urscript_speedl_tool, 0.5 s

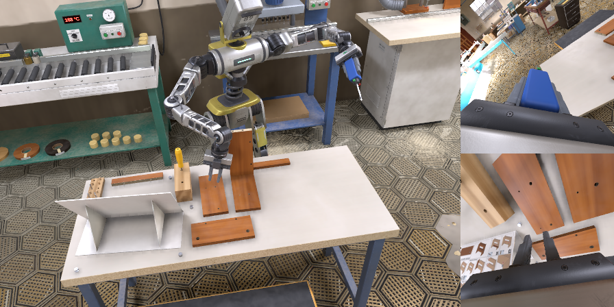R -137 1043 1173, -24 97 -10, 97 23 -13, 24. L 499 790 1549, 5 41 -91, -71 65 25, 42. Base. Camera 1194, -4 62 79, 100 7 0

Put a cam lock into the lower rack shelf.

speedl(in_tool([-0.019, -0.053, 0.076, 0.16, 0.01, 1.07]), a=5) # right
rq_move(199) # right
speedl(in_tool([0.000, 0.000, 0.000, 0.00, 0.00, 0.00]), a=5) # left
rq_move(181) # left
set_base([0.000, 0.000, 0.000])
